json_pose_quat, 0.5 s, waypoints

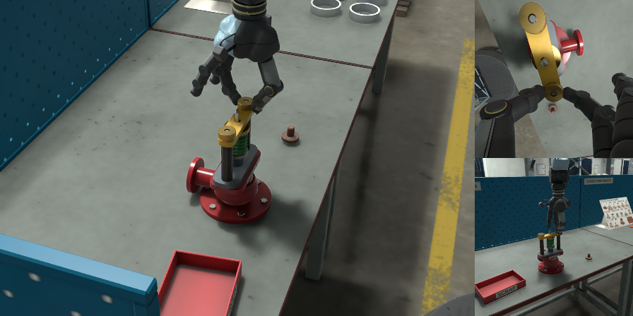R 693 198 217, 1 0 -100, 98 -20 1, 24, tips 0 -25 175, 30 100 175, 0 22 177, -30 99 175. Camera 276 1169 881, 32 -72 -61, -91 -42 1
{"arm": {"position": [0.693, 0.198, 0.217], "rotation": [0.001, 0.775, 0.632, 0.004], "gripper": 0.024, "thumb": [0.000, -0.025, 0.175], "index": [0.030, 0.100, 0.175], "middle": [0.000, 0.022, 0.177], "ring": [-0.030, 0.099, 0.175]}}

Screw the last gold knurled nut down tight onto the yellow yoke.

{"arm": {"rotation": [0.001, 0.853, 0.522, 0.004], "gripper": 0.009, "thumb": [0.000, 0.003, 0.163], "index": [0.030, 0.098, 0.176], "middle": [0.000, -0.019, 0.155], "ring": [-0.030, 0.095, 0.176]}}
